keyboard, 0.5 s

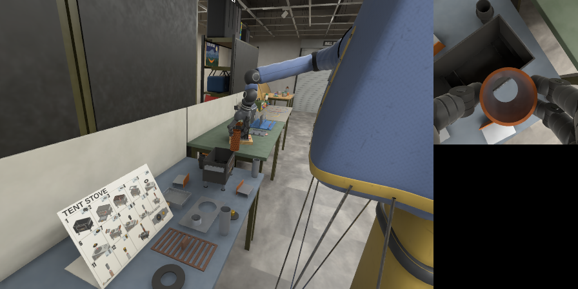R 139 376 1271, -20 93 30, 84 1 54, 50, tips 0 -36 176, 15 36 178, -15 37 178. Base. Camera 721, 2 34 94, 100 -5 0

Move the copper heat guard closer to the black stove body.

> a120 r14 w29 q9 x15
